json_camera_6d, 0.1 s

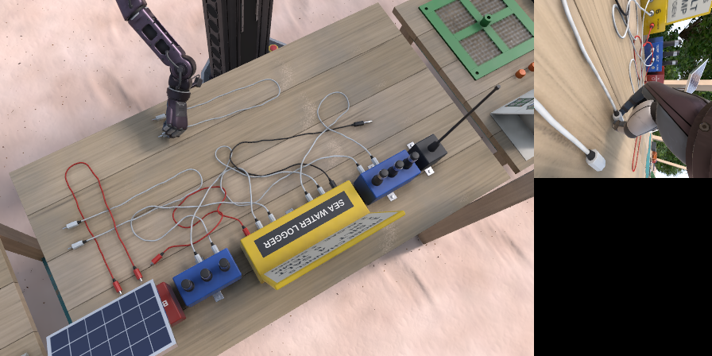R -288 -133 1306, -61 46 64, 39 88 -27, 3, tips 12 28 104, 13 49 105, 6 37 58, -8 34 52, -17 33 47. Base. Camera 1231, 6 -31 -95
{"arm": {"position": [-0.288, -0.133, 1.306], "rotation": [0.693, -0.087, 0.715, 0.388, 0.882, -0.269], "gripper": 0.003, "thumb": [0.012, 0.028, 0.104], "index": [0.013, 0.049, 0.105], "middle": [0.006, 0.037, 0.058], "ring": [-0.008, 0.034, 0.052], "little": [-0.017, 0.033, 0.047]}, "base": [0.000, 0.000, 0.000]}

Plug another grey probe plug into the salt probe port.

{"arm": {"position": [-0.284, -0.142, 1.277], "rotation": [0.689, -0.089, 0.719, 0.392, 0.880, -0.267], "gripper": 0.000, "thumb": [0.014, 0.038, 0.101], "index": [0.015, 0.039, 0.102], "middle": [0.006, 0.037, 0.056], "ring": [-0.008, 0.034, 0.050], "little": [-0.017, 0.033, 0.045]}, "base": [0.000, 0.000, 0.000]}
